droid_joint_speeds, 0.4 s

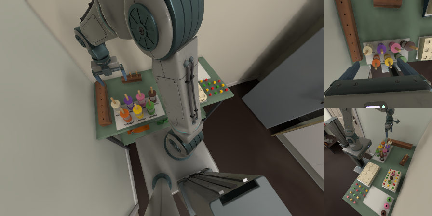R joints -21 14 10 104 -3 62 34, 456 224 295, 0 0 -100, -3 -100 0, 110. Torso joints 540. Base. Camera -15 128 734, 45 -17 -88, -35 -94 0

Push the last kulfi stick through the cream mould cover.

done
